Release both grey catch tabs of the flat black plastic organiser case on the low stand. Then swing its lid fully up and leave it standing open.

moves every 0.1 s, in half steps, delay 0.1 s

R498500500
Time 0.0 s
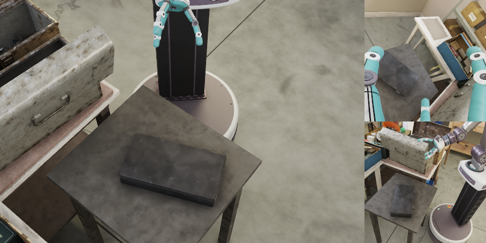C555 R491695443492551414400492504119t500431623i559534623m441534623e498624531

hold
hold
R498500499
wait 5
R498502500t500501500i499500500m501500500
R496514499507496504500t500512500i490494500m510494500
R494528499515494511500
R491546498523488519500t500511499i491495499m509495499
R489564498528482524500t500507499i491495499m509495499
R487578497533478527500t500506500i490494500m510494500
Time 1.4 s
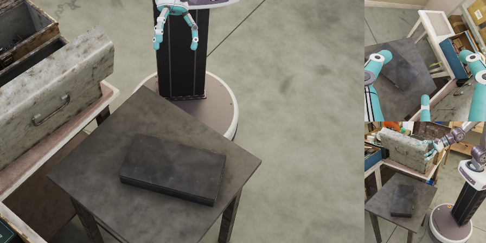C555 R490700443492558419401484498100t500443623i549528623m451528623e498624528

R485588497534472531500t500505500i489494499m511494499
R485596497532468531500t500505500i491495497m509495497
R483602498530466532500t500506500i495497499m505497499
R483604498526462531500t500508499i497498498m503498498
R484608500520460532500t500507498i499499500m501499500
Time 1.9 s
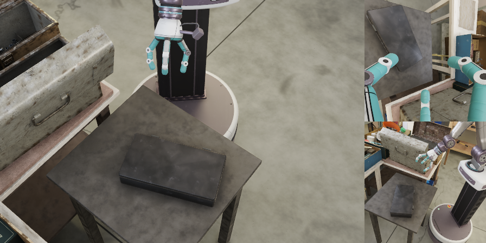C555 R487724443492577436414463466074t500452623i536521621m464521621e495631509

R482608500512460532500t500506500i487493496m513493496
R482610502506460534500t500503498i500500499m500500499
R482610502503460532500t500510499i490494498m510494498
R484608502503460532500t500500498i506503501m494503501
R486596501503462530500
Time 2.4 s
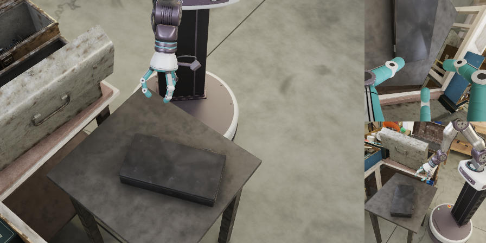C555 R482756443490581442450445433054t500464621i528516619m472516619e489655483

R486584501504468526500
R488568503505474521500
R490552502504480516500
R494536501503486512500
R496524501504490507500
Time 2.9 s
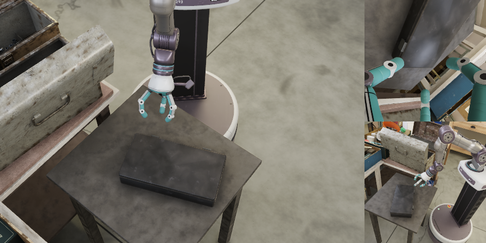C555 R480774443488581442478441422066t500460620i534520620m466520620e486670476

R497512503
R499504502
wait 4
R498498500
hold
hold
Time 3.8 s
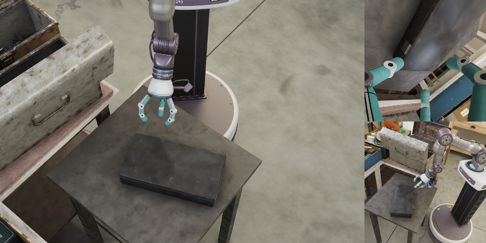C555 R479777444488581443483442420066t500460620i534520620m466520620e486673475

R499498502
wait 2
R498518499494500501500
R495540495488500503500
R494556493484500504500
R494560493482500504500
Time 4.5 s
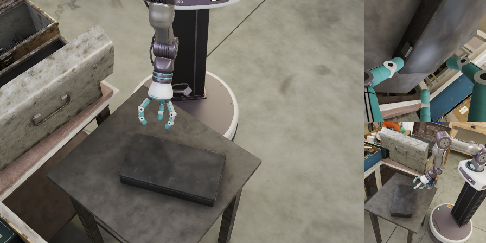C555 R479783443487578439484437424066t500460620i534520620m466520620e485678473

R495552495484502504500
R495540497488502501500
R498522499
R498506500496500501500
hold
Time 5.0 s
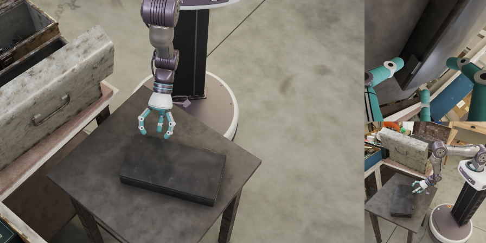C555 R478793441485571431485429431066t500460620i534520620m466520620e484695471

hold
R495520489494500501500
R490540476490500502500
R488534476490500502500
R491512480494502501500
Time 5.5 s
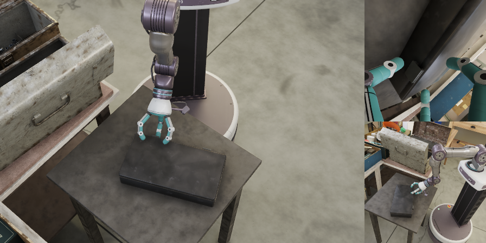C555 R477798438484567428486426434066t500460620i534520620m466520620e484701471

R492500485
R496498491504500499500
R496496493512500497500
R496496493518500496500t500501500i497498496m503498496
R496496493516500496500t500507499i492495499m508495499
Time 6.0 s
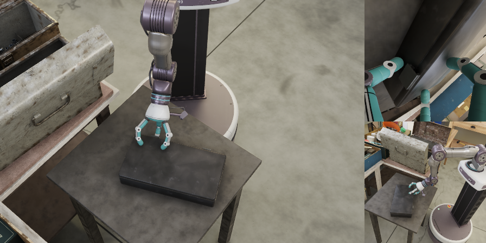C555 R475799434485571432485430430066t500459620i534519620m466519620e483700471

R499498496510500498500
Rt500508498i495497500m505497500
hold
Rt500506498i495497498m504498498
Rt500507498i494497498m505497498
Rt500508498i493496498m506497498
Rt500509497i493496498m506496498
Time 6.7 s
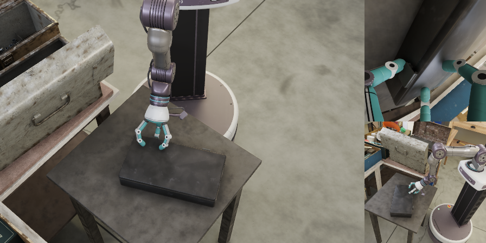C555 R476798434485574434484433428053t500464619i528516618m473515617e484698471

Rt500509497i492495498m507496498
Rt500510496i492495497
Rt500511496i491495497m507496497
R499500502t500512496i491495497m508496497
R499500504
R499498506t500513495i491495497m507496498
R500498508
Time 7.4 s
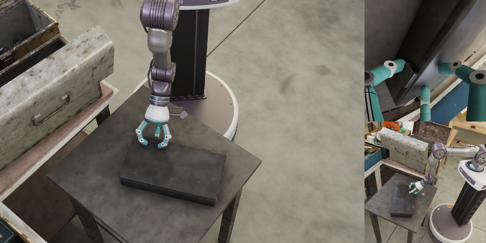C555 R476798434485574434484432428045t500464618i523513615m479512615e484698471

R499496506t500515495i492495497m507496498
R499496504
Rt500516494i493496497m508496497
hold
Rt500519490i488493487m514492486
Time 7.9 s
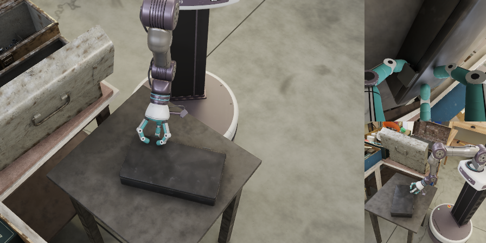C555 R476798435485574434484433428034t500468618i516509613m483510613e483698471

Rt500522487i487493489m513492488
Rt500513492i494497496m506496495
Rt500509495i501500503m499500503
Rt500498502i510506510m489507511
Rt500486506i520512513m477513515
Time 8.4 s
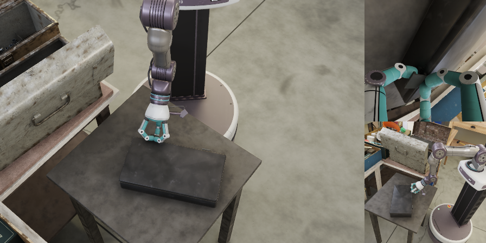C555 R476798435486574435484433427009t500481614i507504604m494503604e484697471

R499498502t500479507i524514513m473515514
Rt500481504i521512509m477513509
Rt500490501m488507503
Rt500497500m496502501
Ri502501500
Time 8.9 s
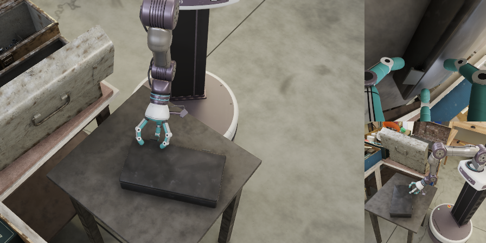C555 R476798435486574435484433427065t500460620i532519620m466520621e483697471

Rt500501500
hold
R499500506
R504500516498500500500
R511500522498498500500
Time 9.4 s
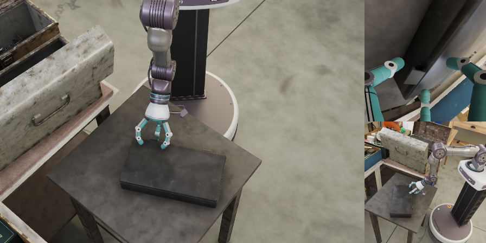C555 R476798436485574435484433427066t500460620i534520620m466520621e483697471

R526498525496494501500
R547496518494488501500
R568490500494482501500
R581488485496478499500
R587490475498476499500
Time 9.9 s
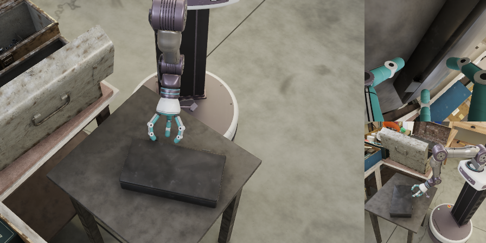C555 R487796439492572431492430429066t500461620i534520620m466520621e489698470

R587492469498476499500
R587494469498478500500
R579494471500480500500
R570494475500482500500
R557496480500486500500
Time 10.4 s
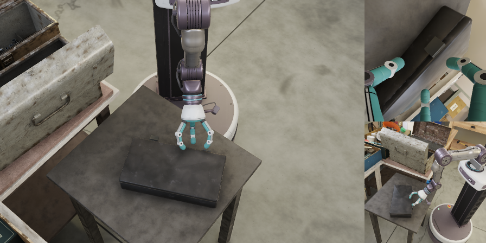C555 R509795431505571430506430429066t500461620i534520620m466520621e504697470

R544498486500490498500
R527498492500494498500
R512498497
hold
hold
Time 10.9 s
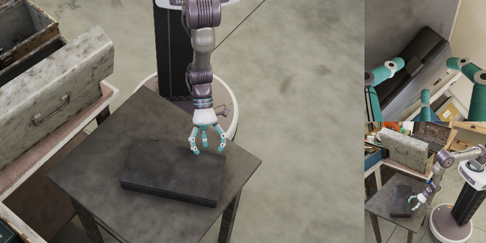C555 R517795428510571430510429430066t500461620i534520620m466520621e510696470

hold
R498514492494500499500
R498526484487500499500
R497522480487500499500
R497508480
R496500484
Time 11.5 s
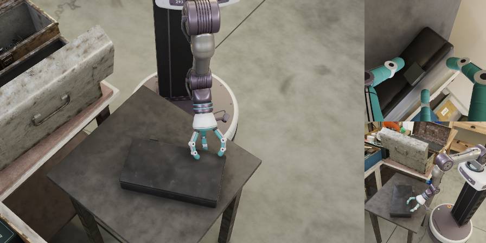C555 R517798425511566426510425434066t500461620i534520620m466520621e510703471

R496498491504502499500
R498496492513502501500
R498496490517500502500i497498496m503498496
R498496492515500503500t500506499i492496499m508496499
R497498497509500502500t500507499
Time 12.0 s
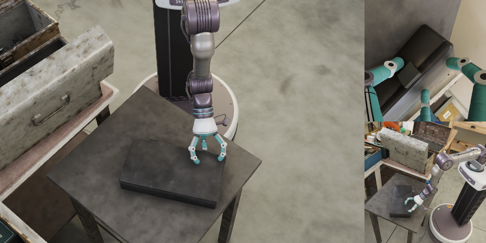C555 R517799422510571430510430430065t500460620i534519620m467519620e510701470

Rt500507498i495497500m505497500
Ri496498499
Rt500506498i495497498m504498498
Rt500506498i495497498m505497498
Rt500507497i494496498m506497498
R498500500502500500500t500508497i493496498m506497498
Rt500509497i493496498m507496498
R499500502t500510496i492496497m507496497
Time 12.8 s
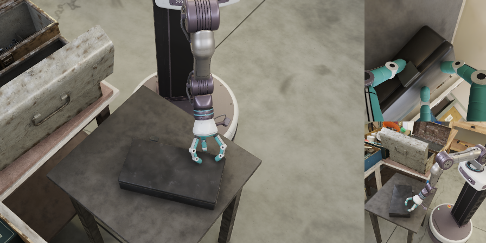C555 R517798421509574433510432427050t500464619i526515617m475515617e509699470

Rt500511496i492495497m507496497
R499498504t500512496i492495497m508496497
R499498506
R499496506t500513496i492495498m507496499
R499496506t500514495m507496498
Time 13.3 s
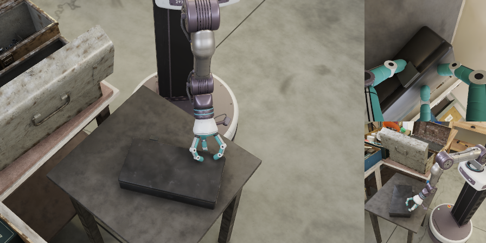C555 R517798422509574433510432427043t500465619i521512615m479512615e510699470

R499496504i493496498m507496498
R499496504t500515494i493496497m507496497
Rt500519490i486492486m513492486
Rt500522485
Rt500515489i495497494m504498494
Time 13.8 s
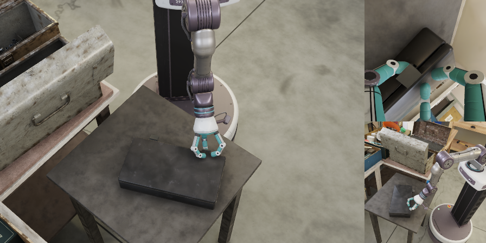C555 R517798423509574433510433427019t500476614i511506607m489506607e510698470

Rt500510496i500500503m500500503
Rt500509497i502501505m498501506
Rt500505497i505503505m495503506
Rt500497499i511507505m488507506
Rt500491499i516509505m484510507
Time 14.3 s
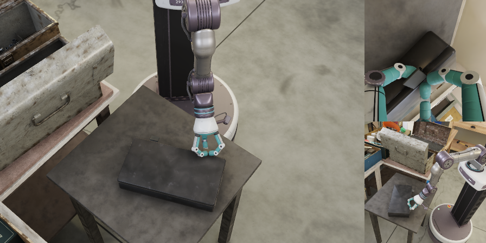C555 R517798422509574434510433427014t500480613i509505607m491505606e510698470

Rt500491499i515509504m485509504
Rt500494499i509505502m491505502
R497498503498500500500t500496499i504502500m496502500
R495494497487500499500
R494488493479500497500t500499498
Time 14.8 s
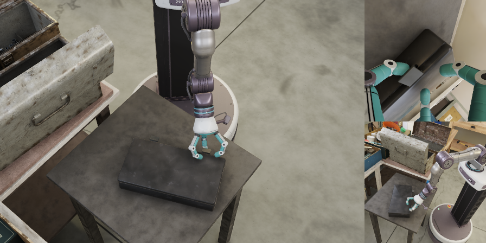C555 R517798422509573432510432428045t500469612i525514611m475514611e510698470

R496478493481500496500t500500498
R497464497487500499500t500502497
R495446495494500499500t500504497
R494434491496502499500t500505498
R492424481t500506498
